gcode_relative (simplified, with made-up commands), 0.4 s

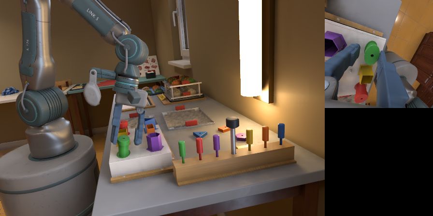R 244 -270 98, -33 -4 -94, -94 14 32, 48. Base. Camera 197 -886 336, 28 92 -26, 94 -32 -11

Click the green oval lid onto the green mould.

G91 G1 X0.0 Y-0.2 Z-0.4 A-0.2 B-0.3 C0.0 S7.8
